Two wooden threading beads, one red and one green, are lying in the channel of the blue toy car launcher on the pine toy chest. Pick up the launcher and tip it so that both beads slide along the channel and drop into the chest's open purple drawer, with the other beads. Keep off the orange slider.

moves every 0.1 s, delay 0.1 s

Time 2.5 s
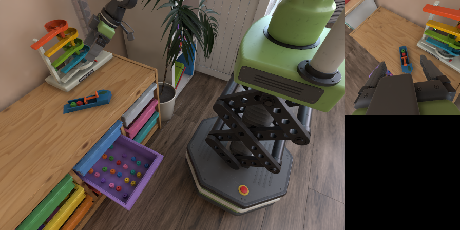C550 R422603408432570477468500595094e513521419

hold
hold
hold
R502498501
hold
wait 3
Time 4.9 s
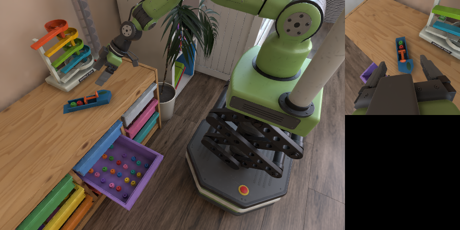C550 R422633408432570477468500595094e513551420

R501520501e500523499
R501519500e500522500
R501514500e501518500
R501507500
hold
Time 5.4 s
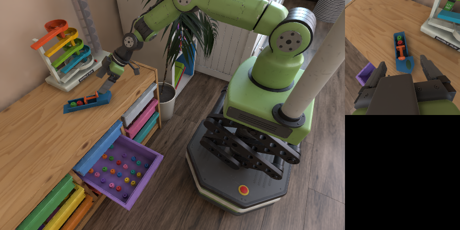C550 R422643408432570477468500595094e513561420

hold
hold
hold
hold
R499509500
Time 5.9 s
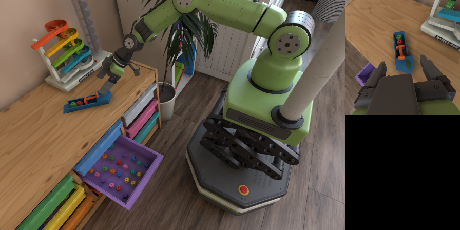C550 R422644409432570477468500595094e513562420

R496519499
R494528498499500501500
R493528498
R494526499500501501500
R496521500
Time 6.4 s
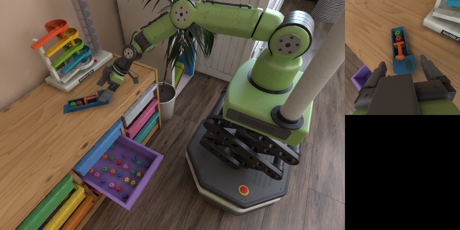C550 R419655408432569476468500595094e512574418

R498516500
R499511500
R499505501
R500501501
hold
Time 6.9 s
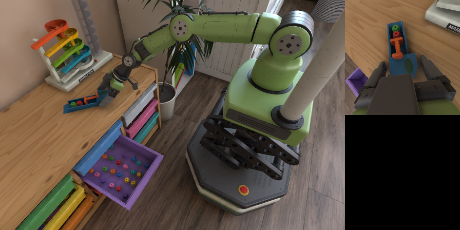C550 R418662407431569477468500595094e511584416

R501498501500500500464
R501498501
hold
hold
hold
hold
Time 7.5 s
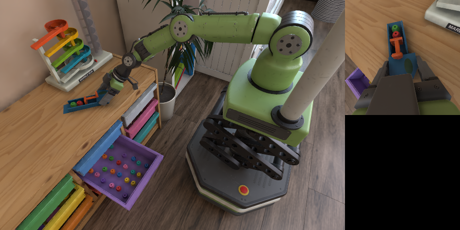C550 R418662407432569477468500595072e511584416

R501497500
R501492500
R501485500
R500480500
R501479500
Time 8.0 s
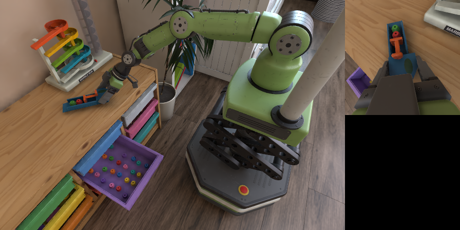C550 R418659408432569477468500595072e511581416

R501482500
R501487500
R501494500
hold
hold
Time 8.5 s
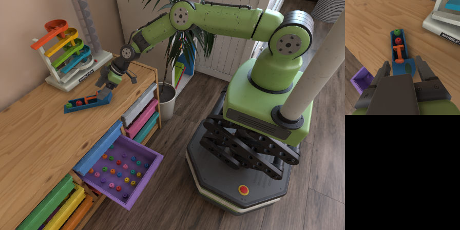C550 R418653408432569477468500595073e511574417

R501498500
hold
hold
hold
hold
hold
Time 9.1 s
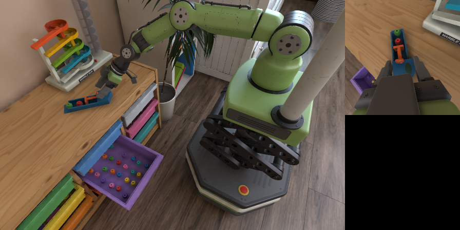C550 R418653407432569477468500595058e511574417

R501498500500500500536
hold
hold
hold
hold
hold
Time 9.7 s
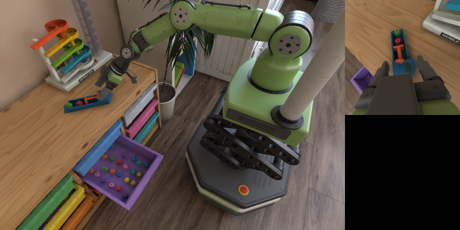C550 R418653407432569477468500595086e511574417

hold
hold
R502505500
R503515500
R504521500
R502518500
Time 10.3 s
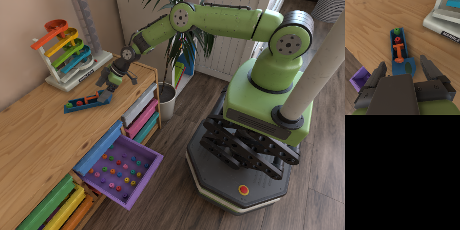C550 R418656407432569477468500595094e511577417

R501511501
R501505501
hold
hold
R501498500500501500464
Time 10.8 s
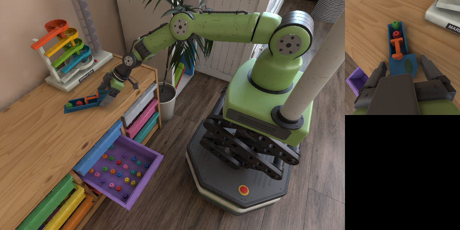C550 R419662407432569477468500595094e511582416

hold
R501498500
hold
hold
hold
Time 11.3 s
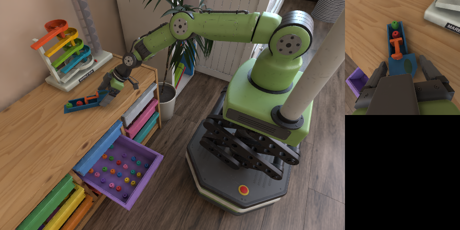C550 R419662408432569478469500595084e511582416

hold
hold
R501495500
R501489500
R500482500
